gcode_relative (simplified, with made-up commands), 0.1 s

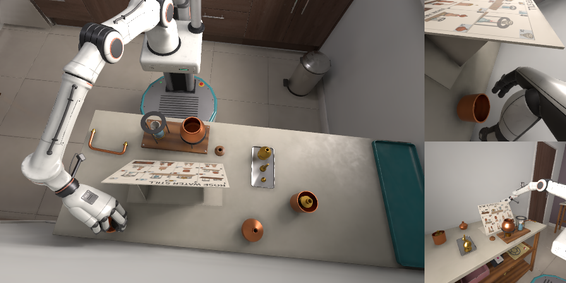R 904 -125 115, 49 -11 -86, 24 97 1, 92, tips 21 10 177, 34 123 178, 9 123 178, -14 57 94, -30 56 85. Base. Camera 890 232 940, -36 3 -93, -3 100 5

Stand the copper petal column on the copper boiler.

G91 G1 X-0.3 Y0.2 Z-13.2 A-0.2 B0.1 C0.0 S91.3
